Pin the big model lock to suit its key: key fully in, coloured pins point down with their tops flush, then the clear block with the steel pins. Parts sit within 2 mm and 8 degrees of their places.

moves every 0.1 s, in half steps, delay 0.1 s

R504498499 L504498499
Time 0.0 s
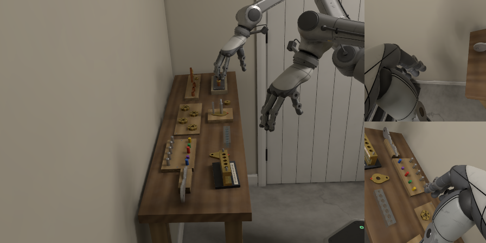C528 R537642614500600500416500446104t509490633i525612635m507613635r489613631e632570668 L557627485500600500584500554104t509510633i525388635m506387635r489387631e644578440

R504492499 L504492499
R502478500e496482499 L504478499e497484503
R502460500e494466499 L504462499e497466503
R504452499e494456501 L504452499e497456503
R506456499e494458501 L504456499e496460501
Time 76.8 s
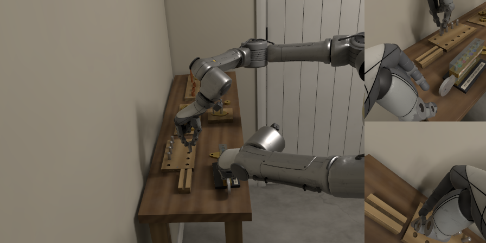C528 R492669532499600500400499501001t516537634i518559636m507548569r489546560e559622610 L526670481519591537589500454012t515469634i516429636m507453580r489456571e588605382

R595478449
R594486449
R584496453500498498500
R570508463
R548516477
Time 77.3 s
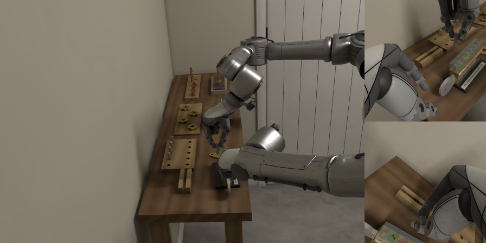C528 R514666519499600500400499498001t516537634i518559636m507548569r489546560e558619606 L526670481519591537589500454012t515469634i516429636m507453580r489456571e588604383

R526520488
R510516498
hold
R502500502
hold
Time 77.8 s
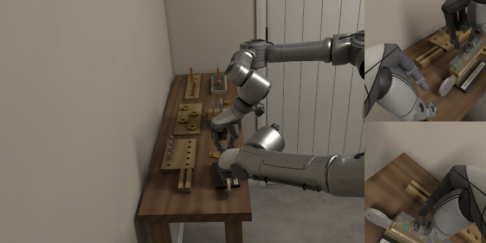C528 R519670517500600500400500498001t516537634i518559636m507548569r489546560e557621604 L526670481519591537589500454012t515469634i516429636m507453580r489456571e588604383

hold
R500502502502500500500
R500508502
R500514502
R502518502
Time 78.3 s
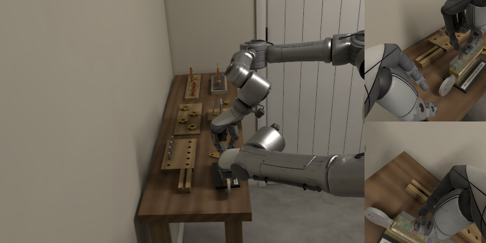C528 R518671516500600501400500498001t516537634i518559636m507548569r489546560e557621604 L526670481519591537589500454012t515469634i516429636m507453580r489456571e588604383

R502520502
R502520502
R502516502
R502510502
hold
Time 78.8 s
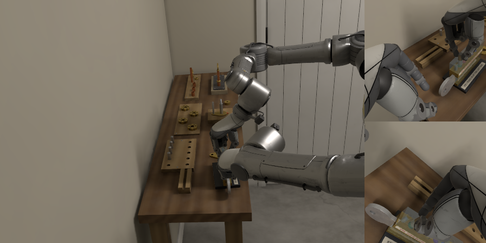C528 R518676516500600501400500498001t516537634i518559636m507548569r489546560e557624604 L526670481519591537589500454012t515469634i516429636m507453580r489456571e588604383

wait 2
Rt501506498i501494498
R502498502t500499500i500499500
Ri500501500
hold
Rt500500499i500501500
Rt500499500i500501500
Rt499495500i499505500m500500501r500500501
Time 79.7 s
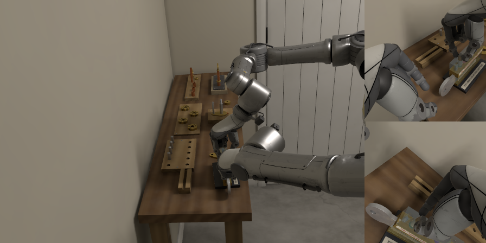C528 R518676516500600501400500498004t516535634i518561636m507548569r489546560e557624604 L526670481519591537589500454012t515469634i516429636m507453580r489456571e588604383

Rt499496500i499507499m500499505r500498505
Rt500498500m500499504r500499507
Rt500501500i499503500m500497505r500500507
R502492502t500502500m500498505r500499506
R502480502r500499504
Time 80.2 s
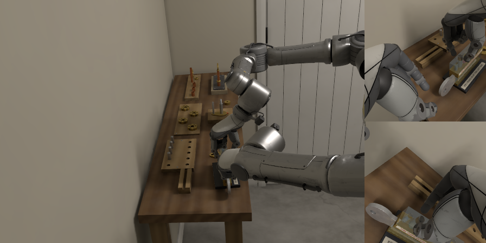C528 R518676516500600501400500498009t515532634i517568635m507546575r489544568e557624604 L526670481519591537589500454012t515469634i516429636m507453580r489456571e588604383

R490470512
R467468529m500501502r500500501
R441480549500502500500
R424500563500504500500
R415514571500506500500m500501502e510516529
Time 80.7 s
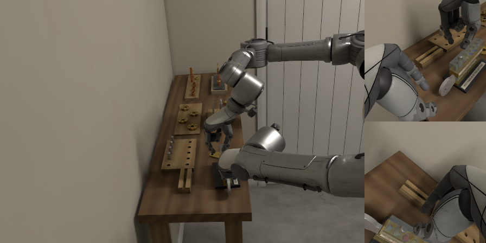C528 R512671521500600501400500498008t516533634i516568636m507546578r489543571e558621607 L526670481519591537589500454012t515469634i516429636m507453580r489456571e588604383

R413518572498506500500e509520525
R413518572498506502500e508518519
R413516572498506502500e507512515
R415518571500506502500e503512503
R413518572500506502500e502518498
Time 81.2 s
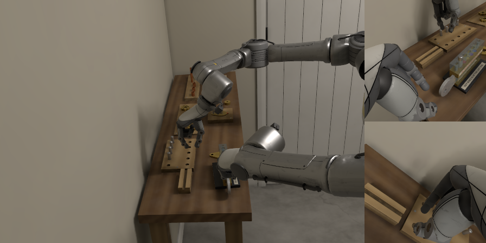C528 R489675539501600500400501503009t516533634i516568636m507547580r489543571e560624613 L526670481518591537589500454012t515469634i516429636m507453580r489456571e588604383

R418526567499504504500
R431542558
R453554541
R476554521500502502500
R491546508
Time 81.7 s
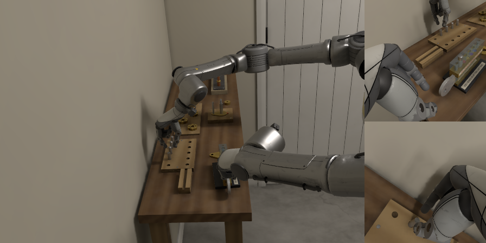C528 R470684554501600500400501506009t516533634i516568636m507547580r489543571e561629612 L526670481519591537589500454012t515469634i516429636m507453580r489456571e588604382

R500534502
R502518502
R504508501
hold
R502498502
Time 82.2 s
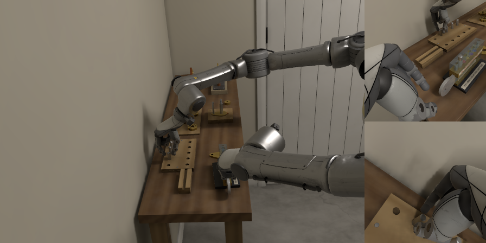C528 R468692555500600500400500507009t516533634i516568636m507547580r489543571e561633611 L526670481519591537589500454012t515469634i516429636m507453580r489456571e588604382

hold
Rt501504500i501496500
Rt501505500i501495500
Rt501505500i501494500
Rt501505500i500495500
Rt500500499
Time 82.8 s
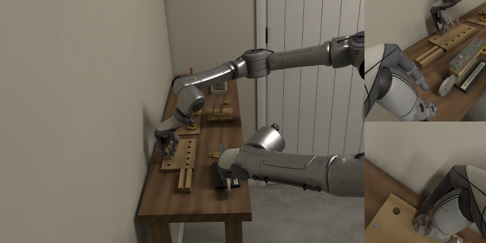C528 R468692555500600500400500507002t516537635i517563636m507547580r489543571e561633611 L526670481519591537589500454012t515469634i516429636m507453580r489456571e588604382

Rt500504498i500496498m500500499
Rt501508497i502492496m500500497r500500497
Rt501513497i502490496m500500496
R504492501t501512497r500500497
R504482501t501511497m500500497r500500497
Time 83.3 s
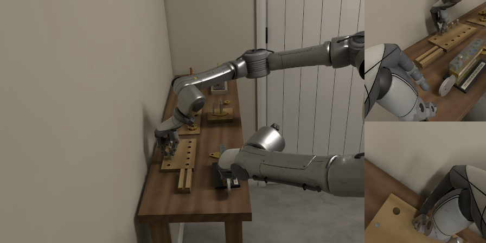C528 R468692555500600500400500507000t517539634i518562635m507547577r489543568e561633611 L526670481519591537589500454012t515469634i516429636m507453580r489456571e588604382

R504462501t500510497m500500497r500500497
R506440499t500510497m500500497r500500497
R522426487500498500500t500510497m500500497r500501497
R547426472500496500500t500510497m500500497r500501497
R569438459500494500500t500510497m500500497r500501497
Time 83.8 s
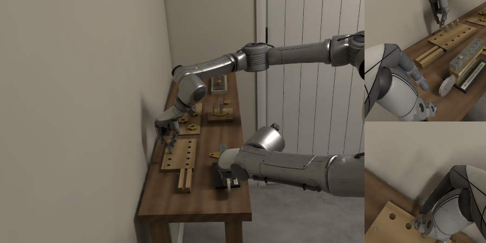C528 R472678552499600500400499506000t517539634i518562635m507547572r489544563e561625614 L526670481519591537589500454012t515469634i516429636m507453580r489456571e588604382

R585454447500494500500t500510497m500500497e502482510
R590466442500494498500t500510497m500501497r500501498e500494502
R592468442500494498500t500510497e500492500
R592470442500494498500t500510497r500502499
R594474441500494498500t500510497m500501499
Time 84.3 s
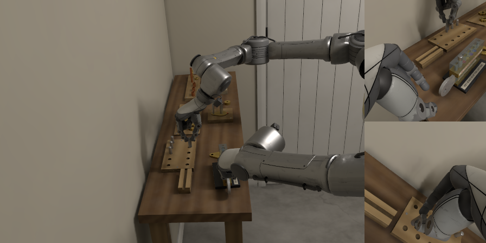C528 R494668538499600500400499501000t517539634i518562635m507548568r489546560e561620616 L526670481519591537589500454012t515469634i516429636m507453580r489456571e588604383

R593480439t500510497
R592486442500498498500t500510497
R583496448500498498500t500510497
R568508457t500510497
R547516472t500510497
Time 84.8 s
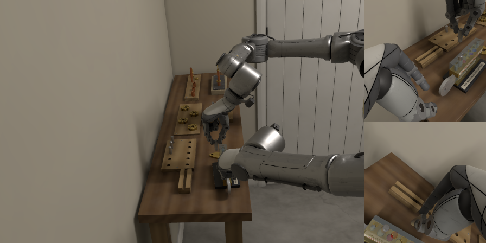C528 R514666525499600500400499498000t517539634i518562635m507549568r489547560e560618612 L526670481519591537589500454012t515469634i516429636m507453580r489456571e588604383

R526520486t500510497
R511516496t500510497
Rt500510497
R502500502t500510497
Rt500510497
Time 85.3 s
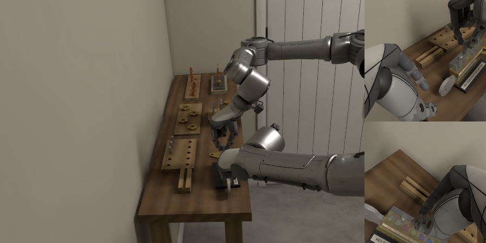C528 R519670522500600500400500498000t517539634i518562635m507549568r489547560e559620609 L526670481519591537589500454012t515469634i516429636m507453580r489456571e588604383

Rt500510497
R502500502t500510497
R505504503502500500500t500510497
R505512503t500510497
R502516502t500510497
R502520502t500510497
R502518502500500500500t500510497
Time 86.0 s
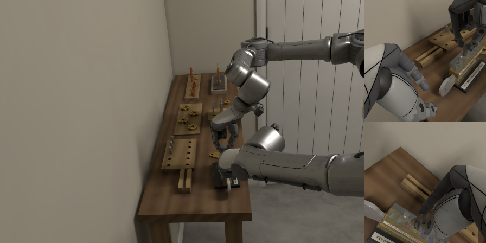C528 R519672522500600501400500498000t517539634i518562635m507549568r489547560e559621609 L526670481519591537589500454012t515469634i516429636m507453580r489456571e588604383

R502516502t500510497
R502512502t500510497
R502508502t500510497e500514502
Rt500510497e500512500
Rt500510497
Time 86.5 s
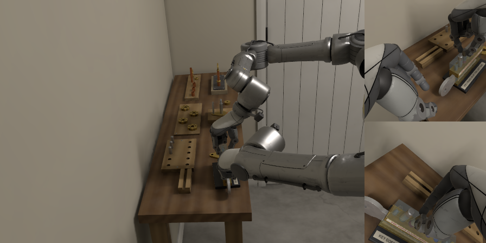C528 R519676522500600501400500498000t517539634i518562635m507549568r489547560e559624609 L526670481519591537589500454012t515469634i516429636m507453580r489456571e588604383

Rt500510497
Rt500510497
Rt500505498i500495498
Rt500501500i500499500
Rt500499500i500501500
hold
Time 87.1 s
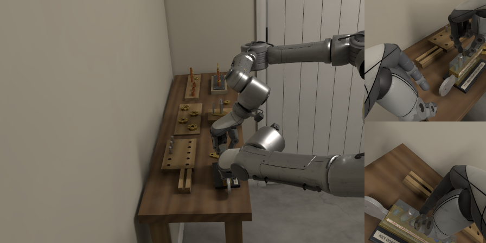C528 R519677522500600501400500498002t517538634i517563635m507549568r489547560e559624609 L526670481519591537589500454012t515469634i516429636m507453580r489456571e588604383

Rt500499500i500501500
Ri500501500
Rt500497500i500503500
hold
Rm500499503r500499503
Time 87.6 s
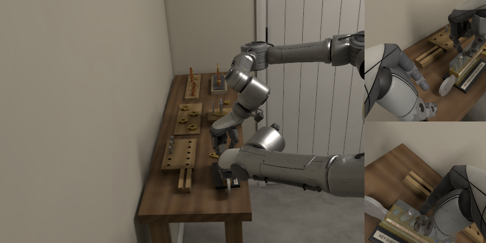C528 R519677522500600501400500498005t516536634i517565635m507549568r489547560e559624609 L526670481519591537589500454012t515469634i516429636m507453580r489456571e588604383

Rt500499500i499501500m500499505r500497506
R503490503t500499500i499501500m499499508r500497507
R503478503m499499504r500498507
R489470515m500500502
R466470532m500500502r500500503
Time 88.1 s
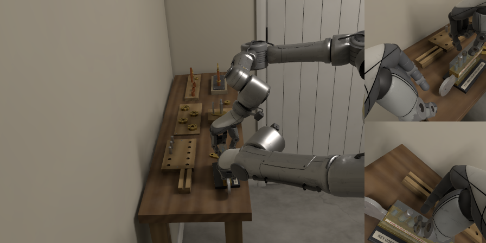C528 R519675522500600501400500498008t516534634i517568636m507547575r489543568e559623609 L526670481519591537589500454012t515469634i516429636m507453580r489456571e588604383

R442480553500502500500
R425498571500504500500m500500502r500500501
R417514579498506500500m500500502
R415518580498506502500m500500502
R414518578498506502500m500500502e510520520
